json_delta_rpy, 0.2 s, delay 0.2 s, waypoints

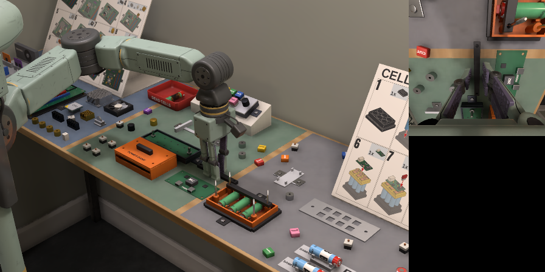R 551 -368 19, 0 0 -100, -94 33 0, 23. Base. Camera -648 -953 856, 78 40 -49, 43 -90 -5

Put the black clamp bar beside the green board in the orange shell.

{"arm": {"position": {"x": 0.0, "y": -0.1, "z": 0.2}, "rotation": {"roll": 0.1, "pitch": 0.2, "yaw": -0.6}, "grip": 0.00}}
